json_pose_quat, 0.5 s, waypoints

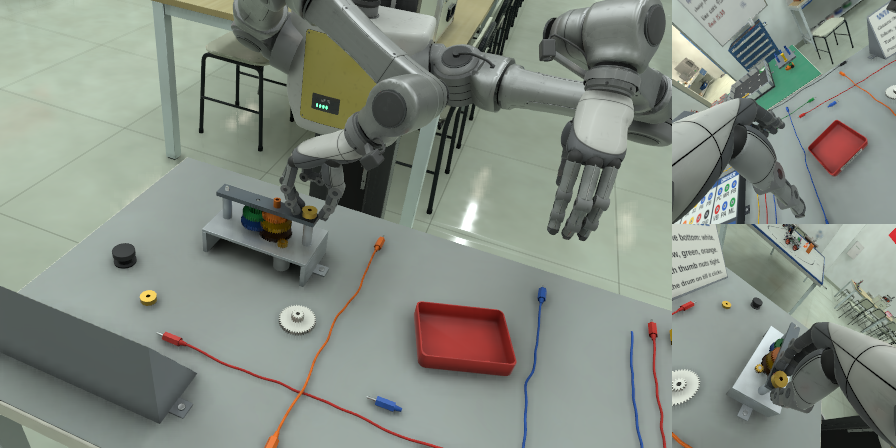R 595 66 124, 0 0 -100, -12 -99 0, 27, tips 15 29 135, 25 72 135, 7 73 136, -11 44 71. L 600 413 246, 0 0 -100, -100 0 0, 104, tips 9 10 133, 25 -112 135, 6 -113 135, -11 -113 131. Camera 1286 244 648, -78 -15 -61, -27 96 11
{"right": {"position": [0.595, 0.066, 0.124], "rotation": [0.002, 0.998, -0.060, 0.000], "gripper": 0.027, "thumb": [0.015, 0.029, 0.135], "index": [0.025, 0.072, 0.135], "middle": [0.007, 0.073, 0.136], "ring": [-0.011, 0.044, 0.071]}, "left": {"position": [0.600, 0.413, 0.246], "rotation": [0.001, 0.707, -0.707, 0.000], "gripper": 0.104, "thumb": [0.009, 0.010, 0.133], "index": [0.025, -0.112, 0.135], "middle": [0.006, -0.113, 0.135], "ring": [-0.011, -0.113, 0.131]}}

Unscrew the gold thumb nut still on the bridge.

{"right": {"rotation": [0.003, 0.998, -0.059, -0.001], "gripper": 0.016, "thumb": [0.016, 0.035, 0.135], "index": [0.025, 0.067, 0.135], "middle": [0.007, 0.067, 0.136]}, "left": {"position": [0.601, 0.413, 0.245], "rotation": [0.002, 0.707, -0.707, 0.000]}}
